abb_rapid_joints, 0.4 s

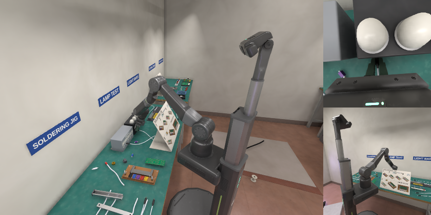R joints -7 64 70 17 28 -37, 711 47 829, 31 18 -93, 50 -87 0, 11. Torso joints 528. Base. Camera -329 799 1666, 62 -65 -43, -73 -69 -1
MoveAbsJ [-6.9,64.3,69.8,17.3,27.6,-37.0], vmax, fine, tool0;
g_MoveTo 10.6;
Set_torso [528.0];
Set_base [0.0,0.0,0.0];

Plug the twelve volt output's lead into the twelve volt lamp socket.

MoveAbsJ [-6.9,64.3,69.9,17.3,27.6,-36.9], vmax, fine, tool0;
g_MoveTo 25.6;
